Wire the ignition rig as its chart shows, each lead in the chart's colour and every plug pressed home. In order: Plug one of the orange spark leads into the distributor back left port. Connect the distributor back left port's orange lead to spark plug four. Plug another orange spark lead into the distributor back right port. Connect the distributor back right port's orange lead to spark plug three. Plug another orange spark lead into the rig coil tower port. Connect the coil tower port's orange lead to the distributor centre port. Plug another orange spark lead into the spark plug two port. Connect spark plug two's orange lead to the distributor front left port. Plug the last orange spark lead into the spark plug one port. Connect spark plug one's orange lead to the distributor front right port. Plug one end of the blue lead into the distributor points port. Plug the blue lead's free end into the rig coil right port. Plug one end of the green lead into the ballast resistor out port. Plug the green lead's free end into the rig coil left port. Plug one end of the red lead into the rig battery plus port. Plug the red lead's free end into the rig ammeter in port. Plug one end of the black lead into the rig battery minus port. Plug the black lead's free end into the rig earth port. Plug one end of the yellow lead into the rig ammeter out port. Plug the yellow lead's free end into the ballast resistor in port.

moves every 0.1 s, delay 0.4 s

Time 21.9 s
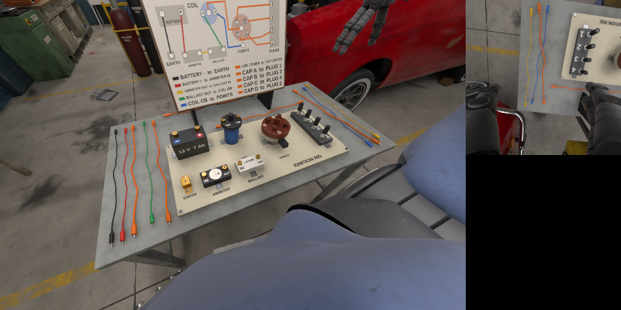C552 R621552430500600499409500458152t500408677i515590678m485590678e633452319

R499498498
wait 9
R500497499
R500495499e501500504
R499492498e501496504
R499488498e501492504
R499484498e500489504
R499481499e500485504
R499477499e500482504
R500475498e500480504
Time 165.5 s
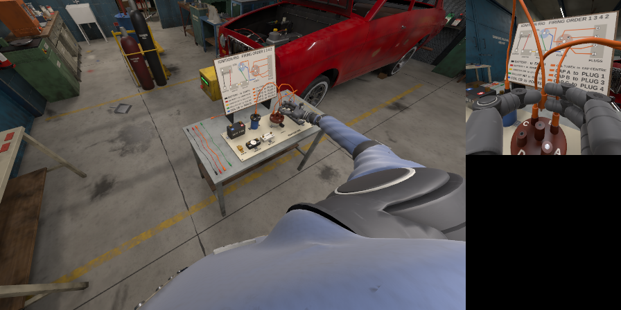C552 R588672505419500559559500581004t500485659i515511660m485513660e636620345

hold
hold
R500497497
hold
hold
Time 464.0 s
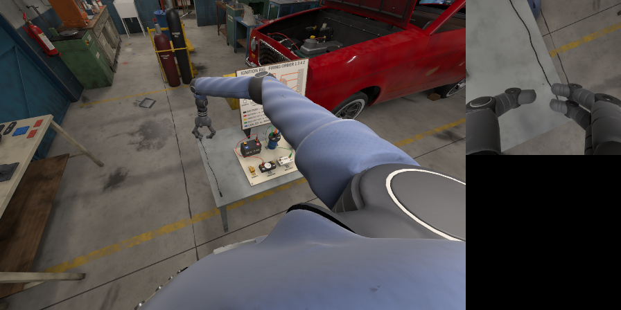C552 R449700450497598481400498506023t500476659i515522660m485522660e528578397

R490517503505491501500
R495515499503496501500
R497509496
hold
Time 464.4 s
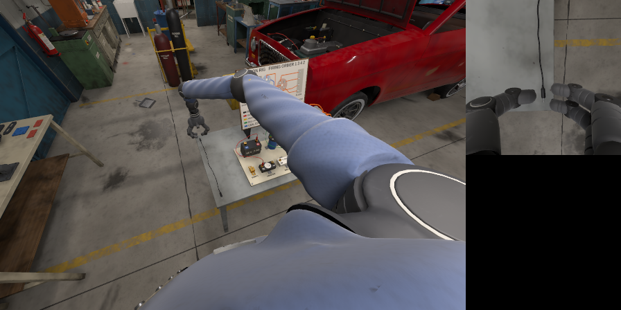C552 R439705459501600495404500471023t500476659i515522660m485522660e511576393

hold
hold
hold
hold
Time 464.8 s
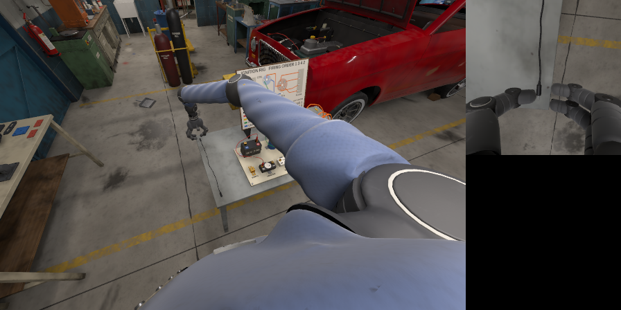C552 R436710460501600500407501463023t500476659i515522660m485522660e508579392

R501499497
R501499496
hold
hold
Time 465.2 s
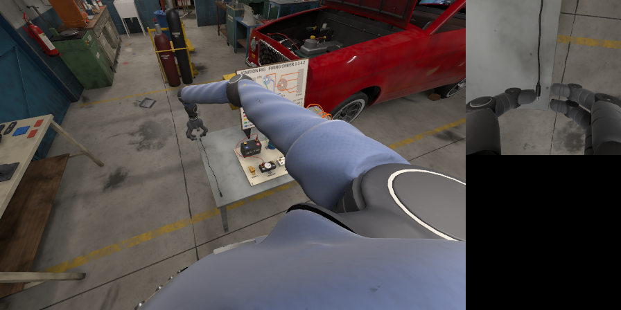C552 R436711460500600500407500463023t500476659i515522660m485522660e508579392

hold
R500498498
hold
hold
hold
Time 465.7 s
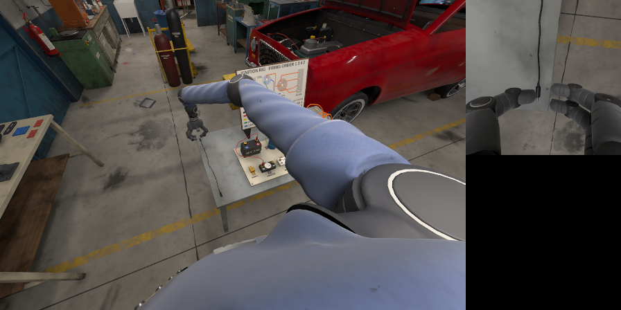C552 R436711460500600500407500463023t500476659i515522660m485522660e509579392

hold
hold
R500498499
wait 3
R505510502
R509522507
R507527505
R502522502
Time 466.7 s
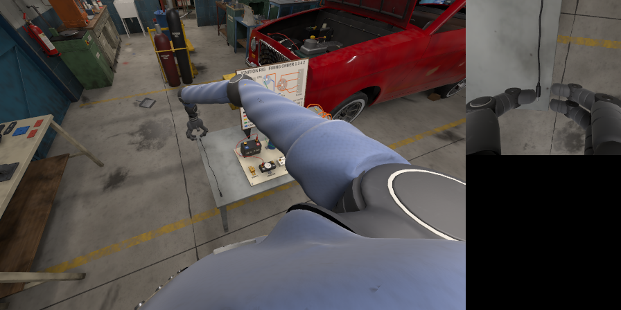C552 R436711460500600500407500463023t500476659i515522660m485522660e509579392

R501516498
R501511497
R501505498
hold
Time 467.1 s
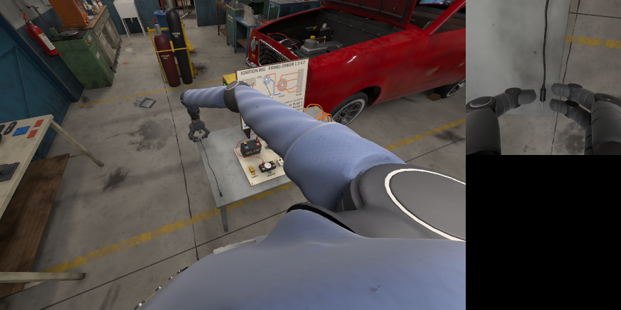C552 R438718462500600499407500463023t500476659i515522660m485522660e505585389

hold
R501501497t500504501i500496501m500497501
R500501496t500505501m500496501
Ri500495500m500496500
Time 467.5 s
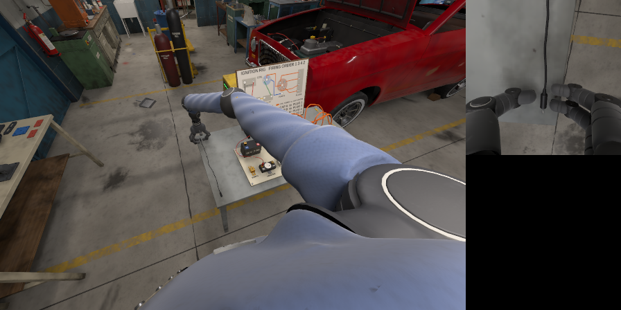C552 R438723463500600500407500463022t500477658i515521660m485522660e502589387

Rt500503500i500495500m500495500
Rt500503500i500495500m500495500
R501501497i500496501
Rt500503501i500496501m500496501
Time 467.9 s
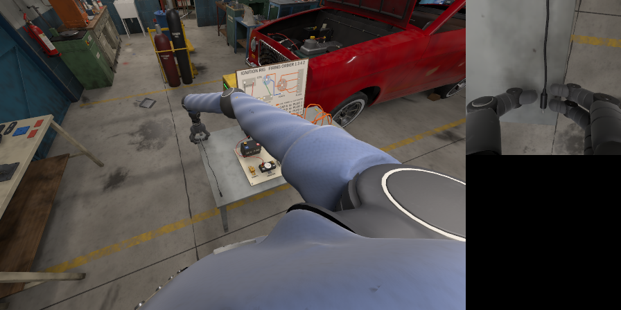C552 R438723463500600500407500463017t500480658i515519660m485519660e502589387

Rt500503501i500496501m500496501
Rt500498500i500495500m500501500
Ri500495500
Rt500502499i500499499m500498499
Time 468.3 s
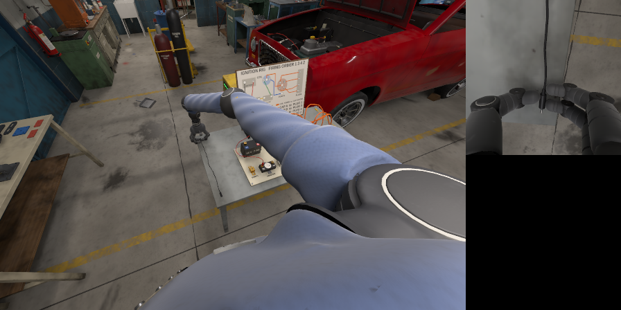C552 R438723463500600500407500463008t500483658i515513659m485514659e502589387

Rt500506498i500498499m500495499
Rt500509497i500496498m500493498
Rt500509496i500495497m500493497
hold
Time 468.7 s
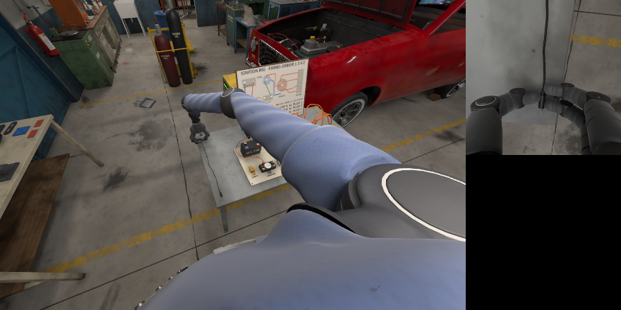C552 R438723463500600500407500463006t500483658i515509660m485514660e502589387

Ri500494497
hold
hold
hold
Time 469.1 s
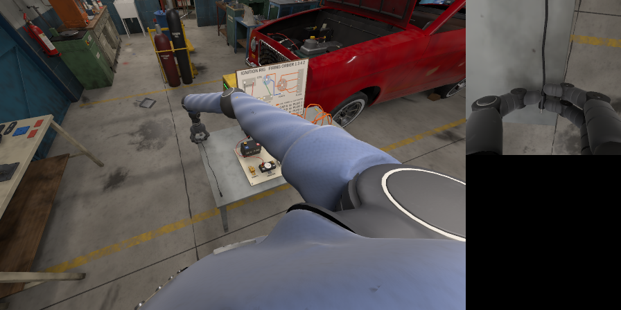C552 R438723463500600500407500463003t500485658i515510659m485512659e502589387

hold
hold
hold
hold
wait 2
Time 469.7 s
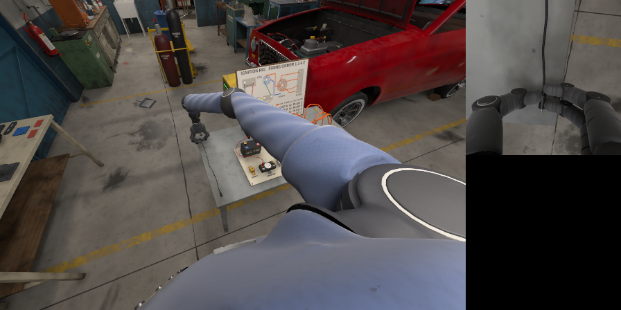C552 R438723463500600500407500463003t500486658i515510659m485512659e502589387

hold
hold
hold
hold
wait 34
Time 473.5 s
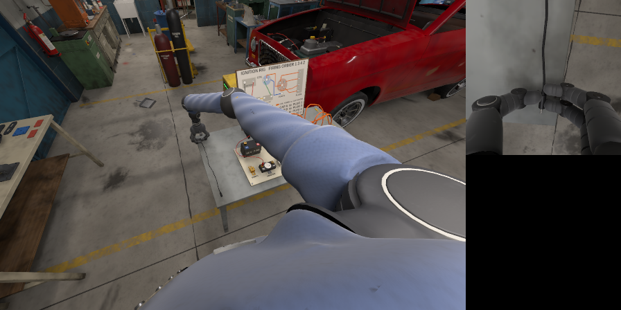C552 R438723463500600500407500463003t500486658i515510659m485512659e502589387

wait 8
R504487497500501500500t500511494i500491496m500490496
R508474497500504501500t500515492i500488494m500487494
R518462498499511503500t500515491i500488493m500486493
R528459496497517504500e550478521
R536460497495522505500i500487493e557481517
R538466495494525506500t500515491
R539473493493527506500
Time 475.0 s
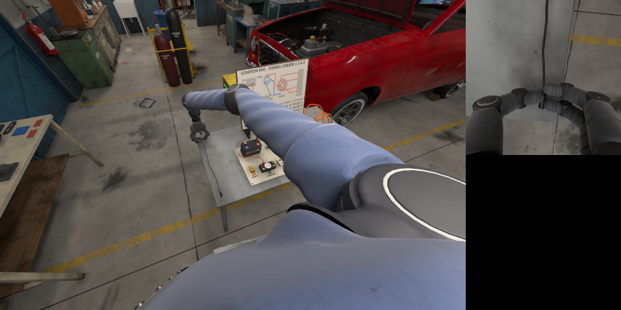C552 R440719462500600500406500465002t500486658i515510660m485512660e509585390

R539476491493528506500
R538478489492527507500
R537478488491527508500
R535479485490526509500e561506493
